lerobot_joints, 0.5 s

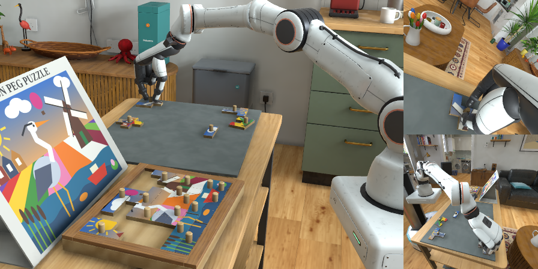R joints 52 61 39 4 55 -45, 644 -630 800, 0 0 -100, 87 -49 0, 3, tips 21 49 176, 22 84 178, 9 62 105, -14 57 94, -30 56 84. Torso joints 364. Base. Camera 555 983 1301, -5 -93 -37, -100 4 3
{"j1.pos": 51.9, "j2.pos": 60.8, "j3.pos": 38.9, "j4.pos": 3.9, "j5.pos": 54.6, "j6.pos": -45.3, "grip.pos": 2, "thumb_x.pos": 21.3, "thumb_y.pos": 48.7, "thumb_z.pos": 176.4, "index_x.pos": 22.3, "index_y.pos": 84.2, "index_z.pos": 177.9, "middle_x.pos": 9.2, "middle_y.pos": 61.7, "middle_z.pos": 105.3, "ring_x.pos": -14.4, "ring_y.pos": 57.2, "ring_z.pos": 93.5, "little_x.pos": -30.2, "little_y.pos": 55.6, "little_z.pos": 84.4, "t1.pos": 363.8, "forward.pos": 0.0, "left.pos": 0.0, "turn_left.pos": 0.0}

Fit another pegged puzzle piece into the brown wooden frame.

{"j1.pos": 51.9, "j2.pos": 60.8, "j3.pos": 38.9, "j4.pos": 3.9, "j5.pos": 54.5, "j6.pos": -45.3, "grip.pos": 0, "thumb_x.pos": 21.4, "thumb_y.pos": 54.1, "thumb_z.pos": 175.7, "index_x.pos": 22.5, "index_y.pos": 77.8, "index_z.pos": 177.3, "middle_x.pos": 9.2, "middle_y.pos": 61.2, "middle_z.pos": 101.3, "ring_x.pos": -14.4, "ring_y.pos": 57.2, "ring_z.pos": 90.5, "little_x.pos": -29.7, "little_y.pos": 55.6, "little_z.pos": 81.4, "t1.pos": 363.8, "forward.pos": 0.0, "left.pos": 0.0, "turn_left.pos": 0.0}
